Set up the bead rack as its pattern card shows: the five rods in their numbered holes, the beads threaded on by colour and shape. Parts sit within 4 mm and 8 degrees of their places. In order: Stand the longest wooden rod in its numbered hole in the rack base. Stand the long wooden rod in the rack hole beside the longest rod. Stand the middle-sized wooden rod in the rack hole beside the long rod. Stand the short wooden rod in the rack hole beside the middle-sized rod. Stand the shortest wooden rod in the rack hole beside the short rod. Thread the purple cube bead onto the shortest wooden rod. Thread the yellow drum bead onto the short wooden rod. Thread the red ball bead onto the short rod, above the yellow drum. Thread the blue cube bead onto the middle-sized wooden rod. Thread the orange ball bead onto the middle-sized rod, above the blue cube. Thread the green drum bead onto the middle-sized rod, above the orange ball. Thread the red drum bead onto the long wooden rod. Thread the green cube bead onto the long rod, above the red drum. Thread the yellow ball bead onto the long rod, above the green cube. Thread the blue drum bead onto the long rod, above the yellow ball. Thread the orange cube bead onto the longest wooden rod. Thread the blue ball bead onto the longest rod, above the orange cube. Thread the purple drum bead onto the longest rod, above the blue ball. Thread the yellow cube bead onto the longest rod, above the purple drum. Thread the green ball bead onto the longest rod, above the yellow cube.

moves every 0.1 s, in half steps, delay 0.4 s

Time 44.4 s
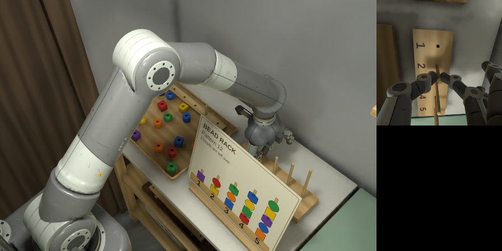C550 R545752434507600506575491565002t500485675i530594676m500510678r470594676e475620392

R500500500t500501500m500499500
Rt500499500m500501500
R500500500t500497500m500502500
R500496500t500496500m500503500
R500490500t500493500i500506497m500508500r500506498
R500478500t500491500i500516491m500510500r500518491
R500472500t500494501i500520489r500520489
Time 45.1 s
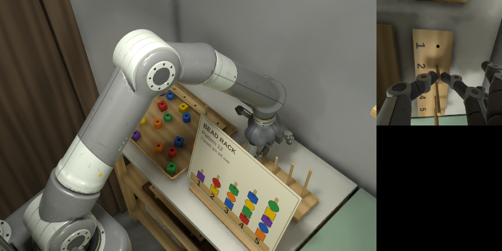C550 R545752434507600506575491565006t500483675i530594676m500513678r470594676e475620392

R499474502i500520488r500518488
R495482506t500499500i500514490m500502500r500514490
R490488515i500509493r500510492
R482492527
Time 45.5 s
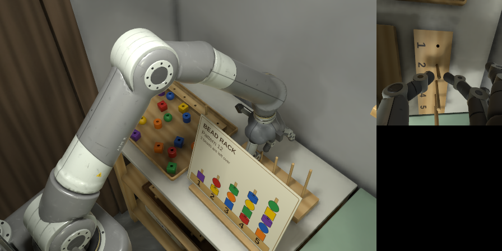C550 R545748434507600506575491565023t500476676i530608669m500521678r470609669e473618390

R462500554i500504496
R441506583
R430512598r500501499
R429516597i500501499
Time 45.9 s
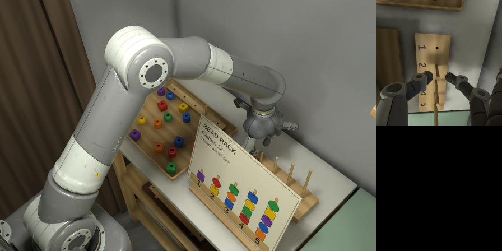C550 R543745437507600506575491565025t500475676i530622659m500523678r470623658e471617391

R430518595
R432516597
R430516598
R433516595
